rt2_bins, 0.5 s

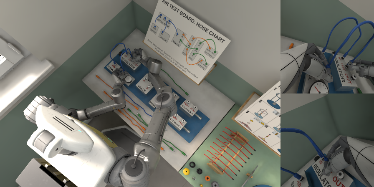R 651 238 806, -41 75 -53, 89 45 -5, 0, tips 18 40 122, 20 63 122, 7 47 70, -11 44 62. L 544 221 792, 86 -4 -51, -2 -100 5, 0, tips 18 -39 121, 20 -61 122, 7 -47 71, -11 -45 62. Base. Camera 182 -265 2036, 22 23 -95, 56 -83 -7

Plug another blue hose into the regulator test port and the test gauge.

0 128 128 132 128 128 128 255 129 129 128 128 128 128 128 129 127 128 130 127 128 128 132 128 128 128 255 128 128 128 128 128 128 128 128 127 128 127 127 128 128 128
